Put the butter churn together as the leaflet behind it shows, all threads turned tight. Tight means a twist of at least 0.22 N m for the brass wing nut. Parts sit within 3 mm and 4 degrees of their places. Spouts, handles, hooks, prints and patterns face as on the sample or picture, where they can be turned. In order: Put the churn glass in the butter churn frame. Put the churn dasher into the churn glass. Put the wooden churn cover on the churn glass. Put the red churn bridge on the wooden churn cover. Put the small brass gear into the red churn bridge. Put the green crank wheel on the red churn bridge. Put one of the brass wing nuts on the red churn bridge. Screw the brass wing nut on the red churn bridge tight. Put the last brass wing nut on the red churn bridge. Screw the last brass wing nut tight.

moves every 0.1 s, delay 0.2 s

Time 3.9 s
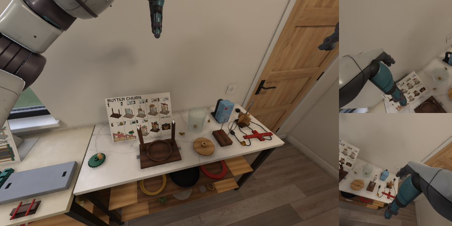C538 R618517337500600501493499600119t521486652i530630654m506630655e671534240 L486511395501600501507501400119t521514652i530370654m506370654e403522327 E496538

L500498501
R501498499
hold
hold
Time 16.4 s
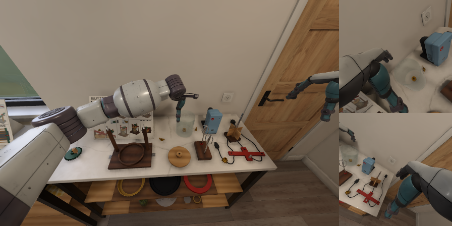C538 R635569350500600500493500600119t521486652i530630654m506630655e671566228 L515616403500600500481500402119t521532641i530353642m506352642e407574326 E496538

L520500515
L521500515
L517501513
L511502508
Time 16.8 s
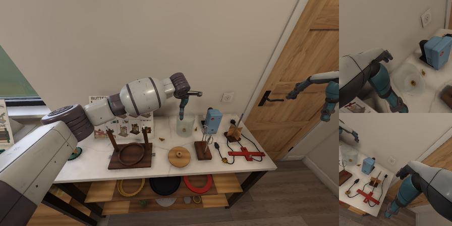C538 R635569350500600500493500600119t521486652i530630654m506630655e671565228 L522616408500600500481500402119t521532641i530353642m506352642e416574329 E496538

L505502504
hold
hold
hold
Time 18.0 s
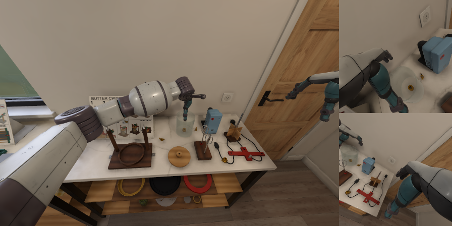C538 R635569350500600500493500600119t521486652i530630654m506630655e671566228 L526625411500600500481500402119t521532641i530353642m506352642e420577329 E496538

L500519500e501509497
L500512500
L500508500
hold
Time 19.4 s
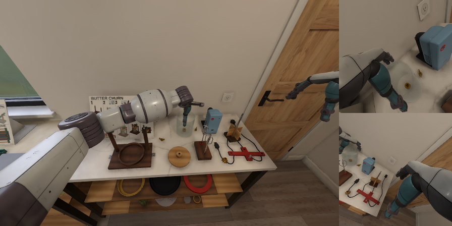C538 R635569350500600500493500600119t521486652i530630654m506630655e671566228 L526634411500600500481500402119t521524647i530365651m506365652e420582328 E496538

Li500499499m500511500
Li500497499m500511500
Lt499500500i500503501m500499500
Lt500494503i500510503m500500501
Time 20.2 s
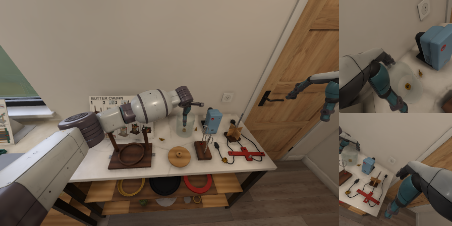C538 R635569350500600500493500600119t521486652i530630654m506630655e671566228 L526634411500600500481500402119t522526644i530375655m506379655e420582328 E496538

L500501500i499520503m500510500
Lt500486504
hold
Lt499490503i499515503m500508500
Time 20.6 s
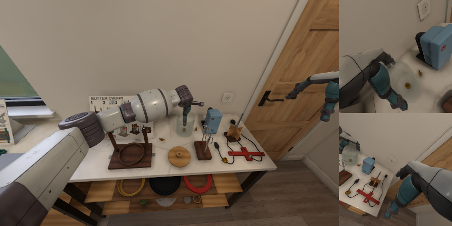C538 R635569350500600500493500600119t521486652i530630654m506630655e671566228 L526634411500600499481499402119t522523646i530375654m505378655e421581328 E496538

Lt499497501i500505501m500503500
Lt499500500i500499500m500499500
hold
Lt500501500i500500501m500499500
Li500501501
Lt501502499i500502501m500498500
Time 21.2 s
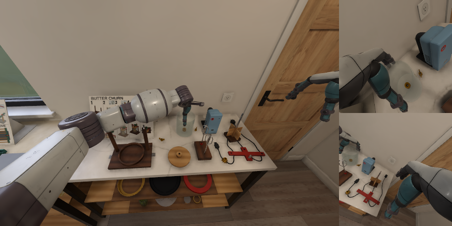C538 R635569350500600500493500600119t521486652i530630654m506630655e671566228 L526634411500600500481500402119t522526645i530371653m505375654e420582328 E496538

Lt501507494i500494497m500492499
Lt501514487i499490494m500486495
Lt499514487i499485490m500486494
Lt500507492i500484486m501489493
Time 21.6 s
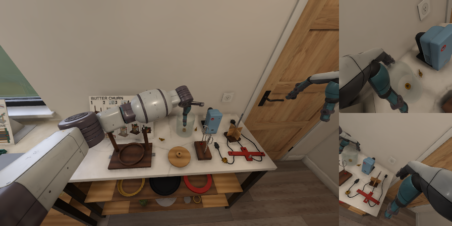C538 R635569350500600500493500600119t521486652i530630654m506630655e671566228 L526634411500600500481500402119t522529642i530367652m505370654e420582328 E496538

Lt500500498i500494493m501491494
Lt501498501i500498498
Lt501498502m500497498
Lt500498502
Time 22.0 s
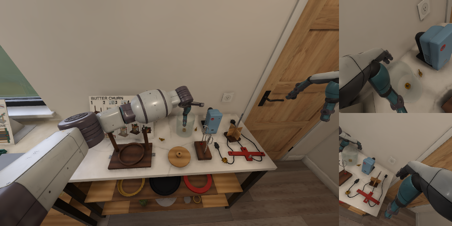C538 R635569350500600500493500600119t521486652i530630654m506630655e671566228 L526634411500600500481500402119t521540633i530354642m506355645e420582328 E496538

Lt500499503
Lt500498504
Lt500499503
L500497500
L500494500t500499501m500501501
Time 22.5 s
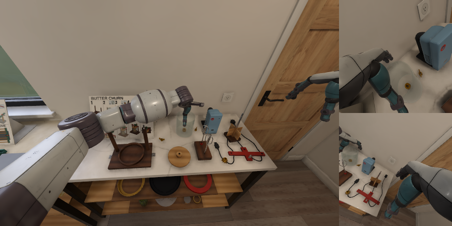C538 R635569350500600500493500600119t521486652i530630654m506630655e671566228 L526634411500600500481500402119t522537638i530354643m506354644e420582328 E496538

L500494500t500495502i500504503m500505503
Lt500492505i500507506m500508506
Lt500490505i500510507m500510507
Lt500491506i500511507m500511507
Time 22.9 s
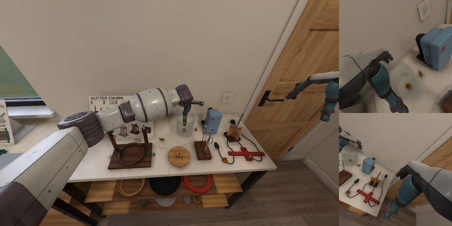C538 R635569350500600500493500600119t521486652i530630654m506630655e671566228 L526632411500600500481500402119t522530642i530357646m506358647e420581328 E496538

Lt500490506i500511505m500511504
Lt500492504i500511504m500511502
Lt500504497i500511502m500511501
Li500508501m500510500
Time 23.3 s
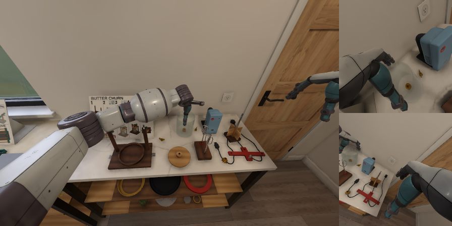C538 R635569350500600500493500600119t521486652i530630654m506630655e671566228 L526632411500600500481500402119t521522648i529371653m506372654e420581328 E496538

Lt500504497i500502501m500501500
Lt500488505i500505502m500501501
Lt500478508i500511503m500503501
Lt500471508i500517503m500508501
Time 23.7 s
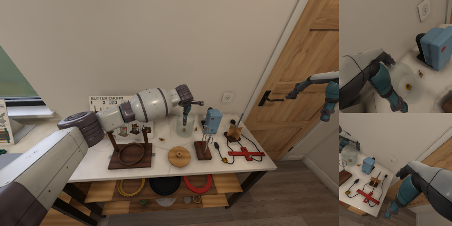C538 R635569350500600500493500600119t521486652i530630654m506630655e671566228 L526632411500600500481500402119t522525645i529376655m506378654e420581328 E496538

Lt500475506i500519503
Li499521503m500510500
Lt500479504i499522503m500511500
hold
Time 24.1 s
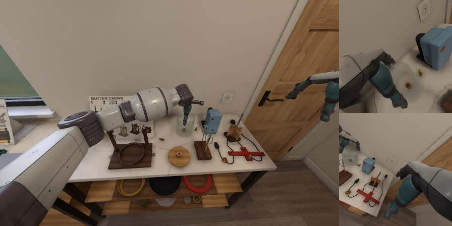C538 R635569350500600500493500600119t521486652i530630654m506630655e671566228 L526632411500600499481499402119t522519649i530374654m506376655e421581328 E496538

hold
L500499499
L500494499
L500486498t498481504
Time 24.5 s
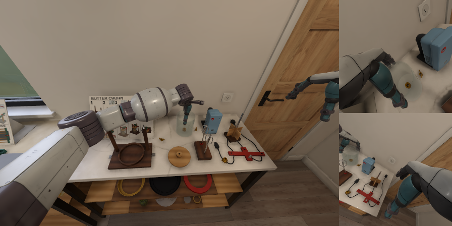C538 R635569350500600500493500600119t521486652i530630654m506630655e671566228 L526632411500600499481499402119t523519649i530374654m506376654e420581328 E496538

L499476498
L495465497e493482503
L491459494500499500500e489479503
L485453491e484478502
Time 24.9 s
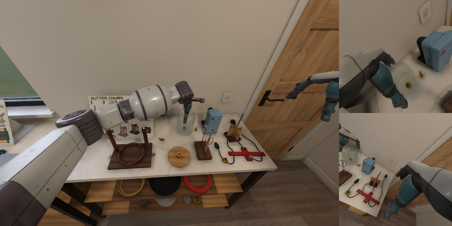C538 R635569350500600500493500600119t521486652i530630654m506630655e671566227 L525625410500600500481500402119t522520649i530375654m506376655e419578328 E496538

L481451487499498500500e481478500
L475450485499498500500e476477497
L472450482500497500500e473477495
L467452480500497500500t497481504i499522504e470478494
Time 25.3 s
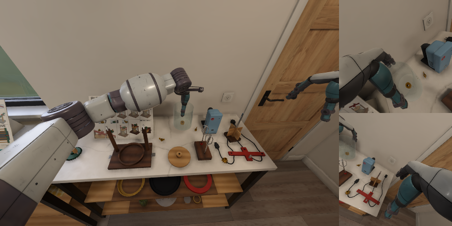C538 R635569350500600500493500600119t521486652i530630654m506630655e671566227 L518606406500600500483500401119t522520649i530375654m506377655e411569328 E496538

L465454478499497500500e469479492
L464453479499497501500e470478491
L465452479499497501500e472477490
L465453479499497500500e472477490
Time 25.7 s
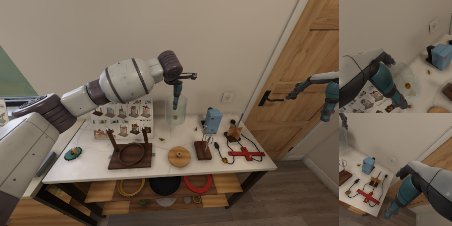C538 R635569350500600500493500600119t521486652i530630654m506630655e671566228 L504588398501600501487501401119t521520649i530375655m506377655e398561325 E496538

L465454478499497500500e472478488
L464455478499497501500e473478487
L463456478499497501500t499482504e474478486
L461461477499496501500e472481484
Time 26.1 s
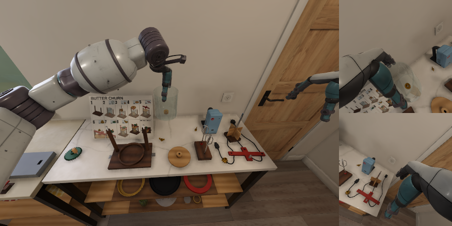C538 R635569350500600500493500600119t521486652i530630654m506630655e671566228 L490570389501600501491501400119t521520649i530375655m506377655e387553320 E496538

L460467475499496500500e470485481
L457472474499496500500e467488477
L454479473499496500500e465491473
L453489472499496501500e463496469
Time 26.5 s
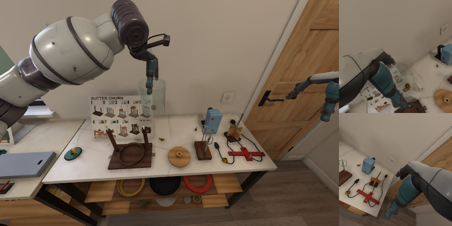C538 R635569350500600500493500600119t521486652i530630654m506630655e671566228 L474557379501600501497501400119t521520649i530375655m506377655e374547312 E496538

L453497471499496501500e463500466
L457508473499496501500e465506465
L461517477499496500500e467510464
L469527482499497500500e472513467
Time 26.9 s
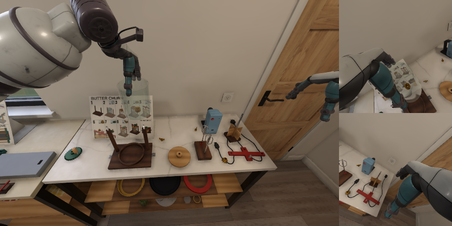C538 R635569350500600500493500600119t521486652i530630654m506630655e671566228 L456556368500600501502501400119t521520649i530375655m506377655e359547299 E496538

L475535485499498500500e476515469
L483545489i499523503m501510501e481519473
L488550492499499501500e485521476
L492554495e489522480
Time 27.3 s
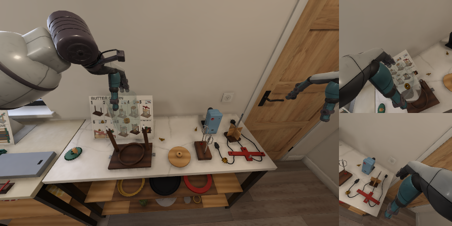C538 R635569350500600500493500600119t521486652i530630654m506630655e671566228 L445570361500600500505500400119t521520649i530376655m506377655e349554285 E496538

L495556496500499500500e491522482
L496557497e493522483
L497554497e495521485
L497548497e496518487
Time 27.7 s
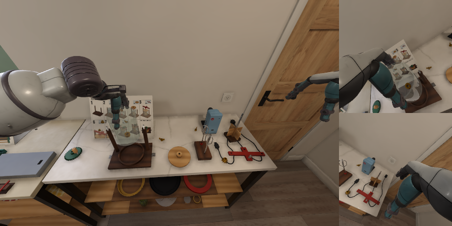C538 R635570350500600500493500600119t521486652i530630654m506630655e671566228 L443594359500600500506500400119t521521649i530376655m506377655e345563278 E496538

L498543497e497516490
L499534498500499500500e499512493
L499525499e500509495
L500517499e500506496
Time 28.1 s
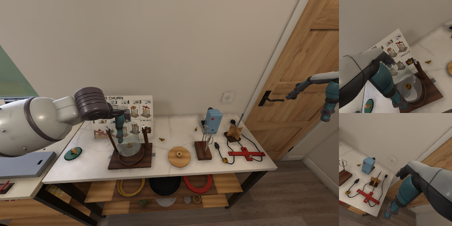C538 R635569350500600500493500600119t521486652i530630654m506630655e671566228 L442613358500600500507500400119t521521649i530376655m506377655e344570273 E496538

L500511499e500505498
L500503500e500501499
hold
hold
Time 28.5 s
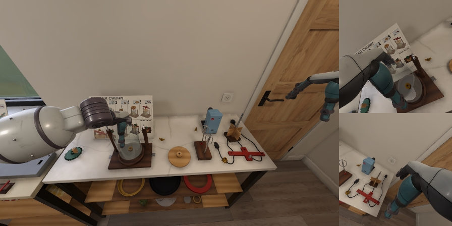C538 R635570350500600500493500600119t521486652i530630654m506630655e671566228 L441619359500600500507500400119t521521649i530376655m506377655e344572272 E496538

hold
L501499499
L500500499
L500503498
L499505498t500482504i498523503
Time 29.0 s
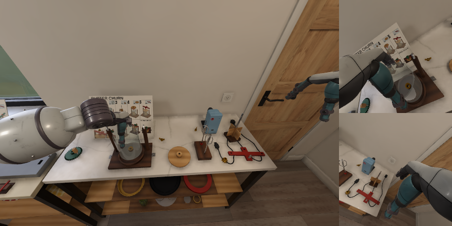C538 R635570350500600500493500600119t521486652i530630654m506630655e671566228 L441619359500600500507500400119t521521649i530376655m506377655e344572272 E496538

L500507498
L499507499
L500508499
L500508499
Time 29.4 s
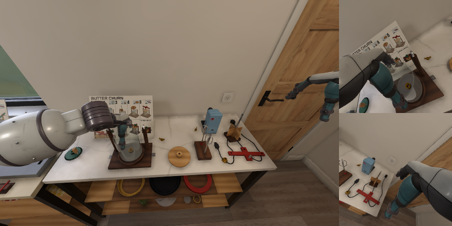C538 R635570350500600500493500600119t521486652i530630654m506630655e671566228 L441622358500600500507500400119t523521649i530376655m506378655e344574271 E496538

L501508499
L500507500
L500505500
L500502500
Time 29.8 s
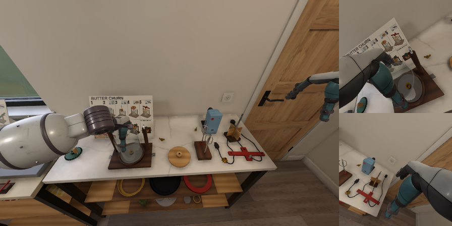C538 R635570350500600500493500600119t521486652i530630654m506630655e671566228 L441627358500600500507500400119t523521649i530376655m506378655e344576271 E496538

hold
Lt498481504i499522503
hold
hold
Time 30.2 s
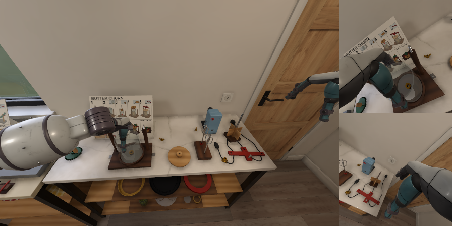C538 R635570350500600500493500600119t521486652i530630654m506630655e671566228 L441627358500600500507500400119t522521649i529376655m506377655e345576271 E496538

L501500498
L501501498t498486503i499517503m501507501
Lt499496501i500506501m500503500
L500500499t500501500i500500501m500501500
Lt500501499m500501500
Lt500501499i500501500m501500500
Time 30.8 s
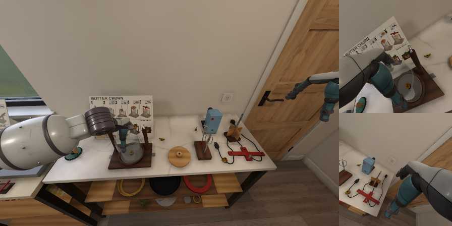C538 R635570350500600500493500600119t521486652i530630654m506630655e671566228 L441627358500600500507500400119t522521649i530373654m506376655e345576271 E496538

Lt500501499m500499500
Lt501502498i500499499m500497500
Lt501505496i500492496m500491497
Lt500506495i500485492m500486494
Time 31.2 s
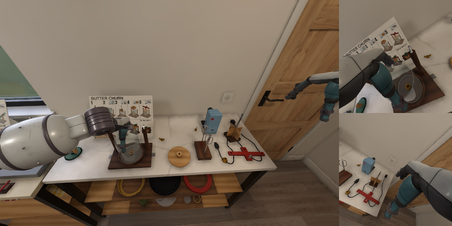C538 R635570350500600500493500600119t521486652i530630654m506630655e671566228 L441627359500600500507500400119t522524647i530373654m506375655e344576271 E496538

Lt499508495i500481488m500488493
Lt499504497i500486491m500489494
Lt499501499i500495496m500493496
Lt500498501
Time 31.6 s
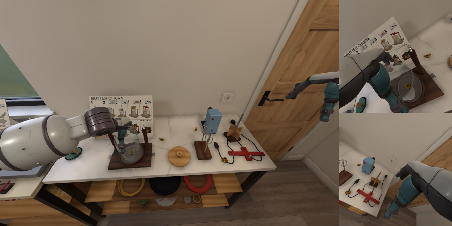C538 R635570350500600500493500600119t521486652i530630654m506630655e671566228 L441627358500600500507500400119t522532641i530356644m506360648e344576271 E496538

Lt500497501i500502501
Lt500497502
hold
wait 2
Ri499500500m500492500
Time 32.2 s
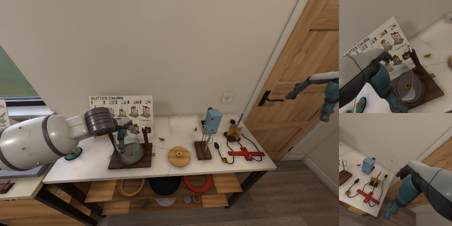C538 R635570350500600500493500600119t521486652i530630654m506630655e671566228 L441627358500600500507500400119t521528643i530356645m506356646e344576271 E496538

Ri496500500m500468494
Ri493500499m501439471
Ri493500499m502437446
Rm502462453
hold
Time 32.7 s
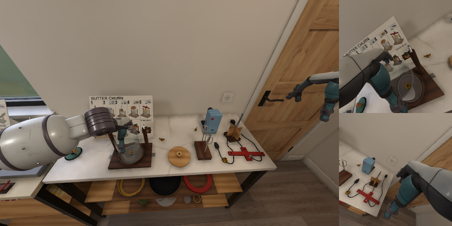C538 R635570350500600500493500600097t521486652i524629653m506579636e671566228 L441627358500600500507500400119t521528643i530356645m506356646e344576271 E496538

Rm501497491
Rm501499493
Rt500501500i500495501
R500500501t500504501i500489502m500500497 L500497500
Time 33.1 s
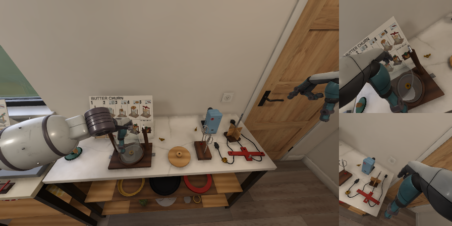C538 R635570350500600500493500600085t521486652i522629653m508554597e671566228 L441627358500600500507500400119t521528643i530356645m506356646e344576271 E496538

R499501502t500507501i500487501 L500493500
R497503505t500509501i500488501 L499487500
R496505507500501500500t500510500i500489500 L496482499500501500500
R494507510t500510500i500490500 L490476498e492484494
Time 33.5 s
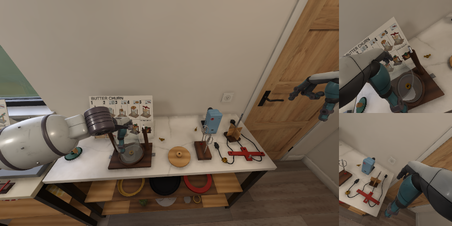C538 R635570351500600500493500600073t522492653i522616654m508554593e671565228 L441626358500600500507500400119t521528643i530356645m506356646e344575271 E496538

R493508512t500510500i500489500 L483473497500502500500
R491510514t500511500i500489500 L475470496500503500500
R491509515t500511500i500489500 L468469494500504500500
R491510516500501500500t499511500i500490500 L459471493500505500500
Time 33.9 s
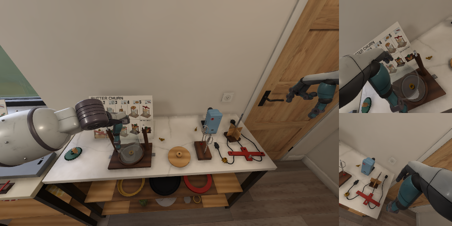C538 R632573355500600500494500600054t522505653i522603655m508554593e671561231 L436616357500600500505500400119t521528643i530356645m506356646e340568266 E496538

R491510516t500511500i501490500 L452476492499506499500
R490511516t500511500i501489500 L446478491499506499500
R490511516t500510500i501489500 L444479490500506499500
R490511516t500510500i500496500 L444481490500507500500
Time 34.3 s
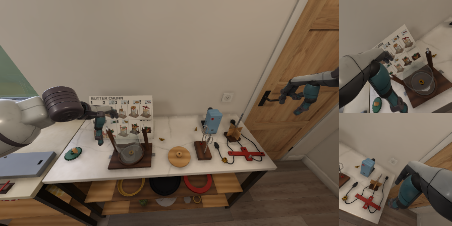C538 R629577361500600500495500600033t521519653i522590655m508554593e672554235 L419605354500600500497500400119t521528643i530356645m506356646e332558248 E496538

R491511516500501500500t500510500i500496500 L444481491500507500500
R491510516t500506500i499500500 L449483491500506500500
R491511516t500504499i501492499m500500498 L453484492500505500500
R490511516t500501500i500499500m500501500 L462488494500504500500
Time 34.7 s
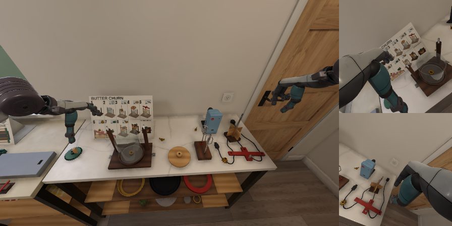C538 R625582368500600499496501600017t521531653i523582655m508554593e672545240 L397597350500600500487500401119t521528643i530356645m506356646e328548228 E496538

R490511516t500503500m500500501 L470490495500503500500
R491510517t500504499i500497499m500500501 L479493497500502500500
R491512516500501500500t500499500i500501500 L485495498499502500500
R491511516t500499500 L492498499
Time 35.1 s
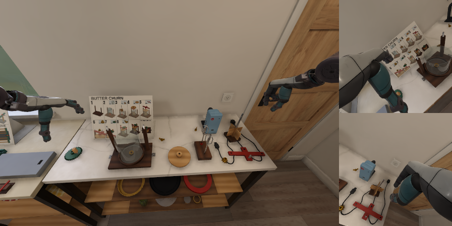C538 R621586374500600499496501600013t522534653i523580655m509555593e671536246 L382592347500600500482500402119t521528643i530356645m506356646e327544219 E496538

R491511516t500506499i500496499m500500498e495484516 L497499499500500500500
R491511516t501513497i502488497m500499496e495486517 L500500500
R490511516t501515496i502486496e495486518
R490509517501501500500t500495502i499506502m500500502e494485518
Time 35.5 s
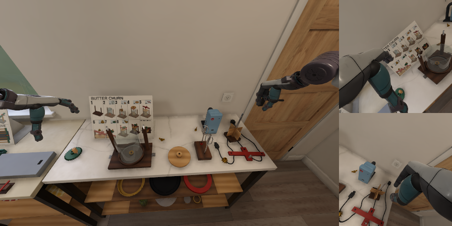C538 R617590381500600499497501600008t522538652i524577654m509554592e668528252 L379590346500600500481500402119t521528643i530356645m506356646e327543217 E496538

R491510517i498512503 L500500500
R491512516t499490503
R491511515
R492511513
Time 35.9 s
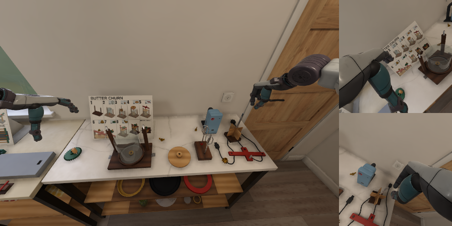C538 R613594387500600499498501600009t522537653i523578654m509554593e665522260 L379590346500600500481500402119t521528643i530356645m506356646e327543217 E496538

R493511512
R495510509
R497508506500501500500
R498506504
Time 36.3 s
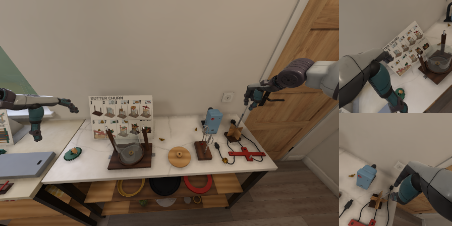C538 R610599392500600499498501600011t521536653i523580655m509554593e662518267 L379590346500600500481500402119t521528643i530356645m506356646e327543217 E496538

R499504502
R500503500
hold
hold
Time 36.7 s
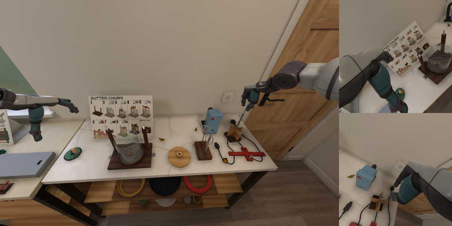C538 R609601394500600499498501600011t521536653i523580655m509554593e661518268 L379590346500600500481500402119t521528643i530356645m506356646e327543217 E496538

hold
R500501500
R501503499
R502506498
